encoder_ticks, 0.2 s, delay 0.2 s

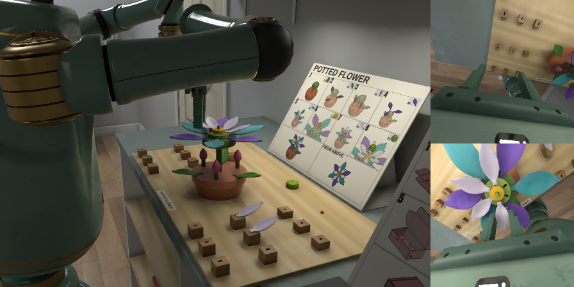R joints 105 9 -86 104 135 -113 -19, 390 28 181, -3 1 -100, -47 -88 0, 26. L joints 112 64 -84 123 148 -127 -74, 403 281 230, 1 1 -100, 1 -100 -1, 70. Torso joints 279. Base. Camera 97 -823 434, 34 88 -32, 93 -36 -1
3245,2155,1070,3236,3581,761,1830,26,3323,2781,1095,3452,3735,606,1209,70,279,0,0,2048

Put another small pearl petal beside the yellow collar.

3231,2161,1074,3237,3572,767,1821,17,3323,2780,1095,3451,3735,606,1208,70,279,0,0,2048
